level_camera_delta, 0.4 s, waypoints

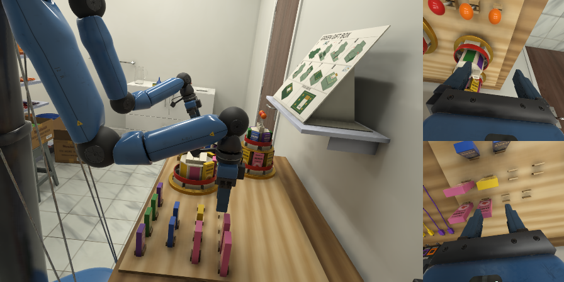R 71 382 615, 0 100 1, 4 -1 100, 51. L -28 357 1269, 40 91 -3, 7 0 100, 92. Base. Camera 523, 4 33 94, 99 -11 0

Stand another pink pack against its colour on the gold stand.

R503503469499498500500 L500500500 B500500500
